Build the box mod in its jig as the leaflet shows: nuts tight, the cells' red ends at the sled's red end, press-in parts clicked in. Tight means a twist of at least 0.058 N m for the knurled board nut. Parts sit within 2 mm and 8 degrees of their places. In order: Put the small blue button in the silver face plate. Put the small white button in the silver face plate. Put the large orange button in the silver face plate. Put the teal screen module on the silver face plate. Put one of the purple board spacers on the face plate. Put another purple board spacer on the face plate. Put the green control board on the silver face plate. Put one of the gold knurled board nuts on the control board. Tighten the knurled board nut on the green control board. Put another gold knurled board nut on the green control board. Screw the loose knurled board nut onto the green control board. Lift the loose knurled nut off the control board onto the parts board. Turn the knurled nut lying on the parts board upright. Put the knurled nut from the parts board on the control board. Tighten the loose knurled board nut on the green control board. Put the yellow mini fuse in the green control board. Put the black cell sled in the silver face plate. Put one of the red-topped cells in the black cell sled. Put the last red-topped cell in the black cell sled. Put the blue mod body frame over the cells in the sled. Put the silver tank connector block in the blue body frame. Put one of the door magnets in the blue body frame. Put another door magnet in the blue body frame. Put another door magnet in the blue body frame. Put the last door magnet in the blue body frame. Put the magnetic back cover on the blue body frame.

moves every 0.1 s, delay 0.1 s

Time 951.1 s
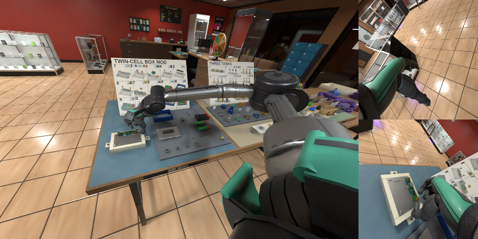C536 R460588347496600504410495543015t517526606i517568608m507544574r490540566l479539560e567525329 L366524246500600499595500470096t515512623i521394624m504394625r487393622l472396602e391525169 E460530

R500500500501483500500
R500500500500484500500
R500499500500490500500
R500499500500496500500
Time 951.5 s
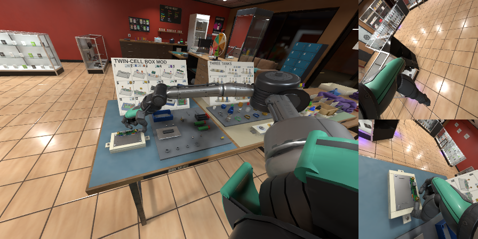C536 R459588347496600504403495523015t517526606i517568608m507544574r490540566l479539560e568526329 L366524246500600499595500470096t515512623i521394624m504394625r487393622l472396602e391525169 E460530

hold
R500500500
Rt500503500i500497500
Rt500505500i500495500
Ri500495500
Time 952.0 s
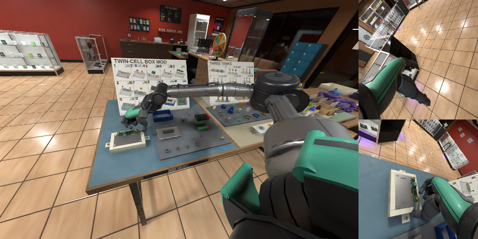C536 R459588347495600504402495520013t517527607i517567608m507544574r490540566l479539560e567526329 L366524246500600499595500470096t515512623i521394624m504394625r487393622l472396602e391525169 E460530

Ri501495500
Ri501495500
Rt500501500i501495500
Rt500502500i500499500
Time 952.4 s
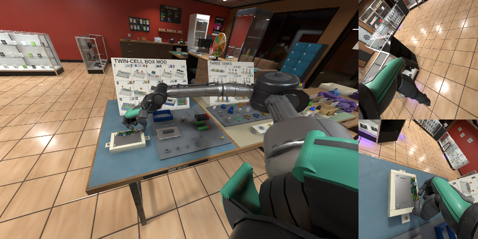C536 R459588347495600504402495520006t517531607i518561609m507544574r490540566l479539560e567526329 L366524246500600499595500470096t515512623i521394624m504394625r487393622l472396602e391525169 E460530

Rt500503500
Rt500504500
Rt500504500
Rt500503500
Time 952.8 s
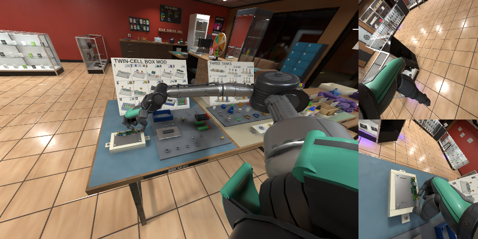C536 R459588347495600504402495520003t517534607i518560608m507544574r490540566l479539560e567526329 L366524246500600499595500470096t515512623i521394624m504394625r487393622l472396602e391525169 E460530

Rt500503500
Rt500500498i500497498
Rt501501498i501495498m500500498r500500499l500500499
Rt501502498i501495498m500500497r500501498l500501498
hold
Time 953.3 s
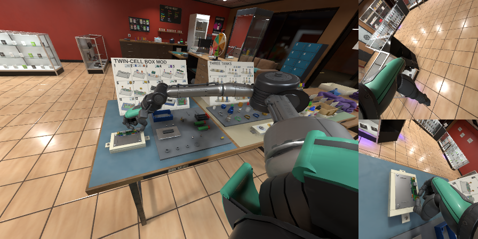C536 R459588347495600504402495520000t518536605i519557607m507544573r490540565l479539559e567526329 L365524246500600499595500470096t515512623i521394624m504394625r487393622l472396602e391525169 E460530

Rt500503499i500497499m500500498r500501498l500500498
Rt500504498i500496498
Rt501505498i501495498m500500498r500500498l500500499
Rt501506497
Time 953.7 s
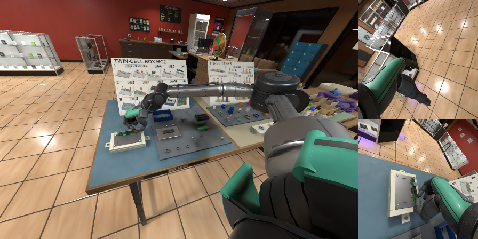C536 R459588347495600504402495520000t518536606i519556607m507544570r490541562l479540557e567526329 L366524246500600499595500470096t515512623i521394624m504394625r487393622l472396602e391525169 E460530

Rt501507497i501494497l500501499
Rt501508496i501493496
Rm500500499r499500499
Rt501509496i502492496l501500499
hold
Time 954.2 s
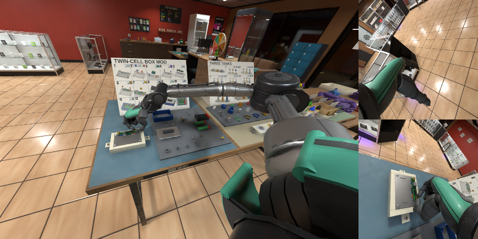C536 R459588347495600504402495520000t518537606i519556607m507544569r490541562l478540556e567526329 L366524246500600499595500470096t515512623i521394624m504394625r487393622l472396602e391525169 E460530

Rt501510495i502491495m500500499r500501499
Rt501511494i501490494l500500499
hold
Rt501512493i501488493m500500499r500500499
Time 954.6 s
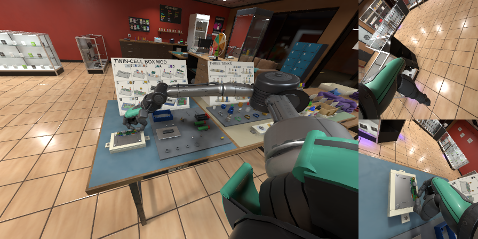C536 R459588347495600503402495520000t518537606i519556607m507544568r490542561l479540555e567526329 L365524246500600499595500470096t515512623i521394624m504394625r487393622l472396602e391525169 E460530

hold
Rt501514492i501487492r500500499
hold
R500500500
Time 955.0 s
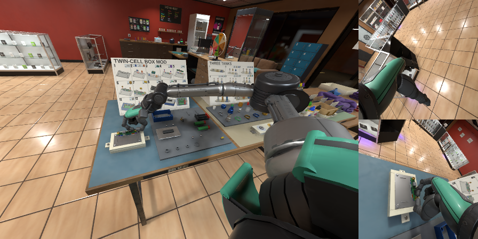C536 R459588347495600503402495520000t517537606i522556608m507544567r490541560l478540554e567526329 L365524246500600499595500470096t515512623i521394624m504394625r487393622l472396602e391525169 E460530

Rt502515491i499486491m500500499r500501499l500501499
hold
Rt503516490i501485490m500501498r500501498l500501498
Rt503517489m500501498
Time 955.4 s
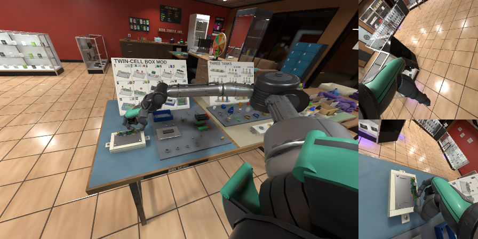C536 R459588347495600503402495520000t517537606i521556608m507544566r490542559l478541553e568526329 L366524246500600499595500470096t515512623i521394624m504394625r487393622l472396602e391525169 E460530

R500500500i502484489m500501498r500500498
Rt503518488
Rt503519488i504483488
hold
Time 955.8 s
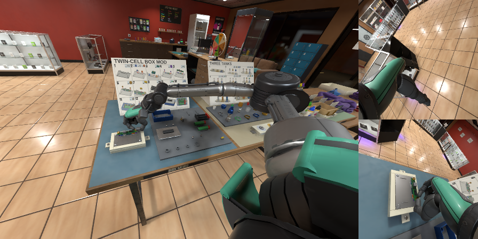C536 R459588347495600504402495520000t517537606i519556608m507545564r490542557l478541552e568526329 L366524246500600499595500470096t515512623i521394624m504394625r487393622l472396602e391525170 E460530

Rt504520487i504482487
hold
Rt504521486i505481486
hold
